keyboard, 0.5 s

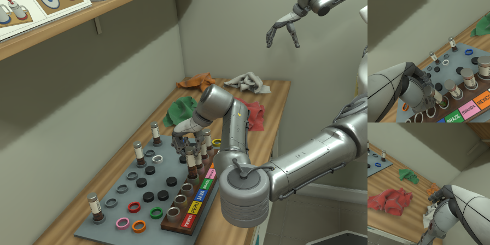R 379 501 1492, 0 100 0, -87 0 49, 104, tips 9 -10 133, 25 112 135, 7 113 135, -11 113 131. L -56 642 944, 0 100 0, 93 0 -37, 22, tips 15 -31 134, 26 -69 135, 7 -69 135, -11 -47 60. Base. Camera 1602, -6 49 87, 99 12 0

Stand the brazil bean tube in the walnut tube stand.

L> a1 f25 s1 x15
